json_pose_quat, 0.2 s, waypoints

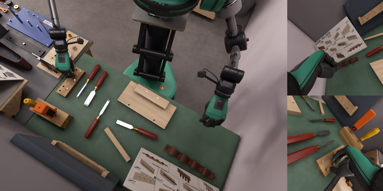R 382 -404 862, 0 0 -100, 97 22 0, 16, tips 15 31 125, 24 62 126, 6 62 126, -10 40 66, -21 39 59. L 511 297 1025, 26 -2 -97, -96 9 -26, 0, tips 13 -49 121, 22 -49 125, 3 -49 124, -13 -51 122, -28 -53 110. Base. Camera 714 62 1732, -33 -5 -94, -25 97 4
{"right": {"position": [0.382, -0.404, 0.862], "rotation": [0.001, -0.623, -0.782, -0.001], "gripper": 0.016, "thumb": [0.015, 0.031, 0.125], "index": [0.024, 0.062, 0.126], "middle": [0.006, 0.062, 0.126], "ring": [-0.010, 0.040, 0.066], "little": [-0.021, 0.039, 0.059]}, "left": {"position": [0.511, 0.297, 1.025], "rotation": [0.088, -0.669, 0.732, -0.095], "gripper": 0.000, "thumb": [0.013, -0.049, 0.121], "index": [0.022, -0.049, 0.125], "middle": [0.003, -0.049, 0.124], "ring": [-0.013, -0.051, 0.122], "little": [-0.028, -0.053, 0.110]}, "base": [0.000, 0.000, 0.000]}

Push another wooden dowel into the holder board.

{"right": {"gripper": 0.008, "thumb": [0.015, 0.037, 0.125], "index": [0.024, 0.057, 0.126], "middle": [0.006, 0.057, 0.126]}, "left": {"thumb": [0.021, -0.080, 0.101], "index": [0.018, -0.028, 0.113], "middle": [0.005, -0.039, 0.119], "ring": [-0.013, -0.052, 0.122]}}
